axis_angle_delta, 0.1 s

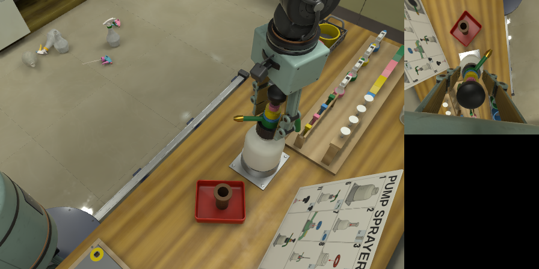R 632 -500 971, 0 0 -100, 36 93 0, 73. Base. Camera 176 -671 1597, 42 36 -83, 62 -78 -2

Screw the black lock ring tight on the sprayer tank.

position: -0.1 0.0 3.3; rotation: 0.00 0.00 1.00 3.3
base: 0.0 0.0 0.0
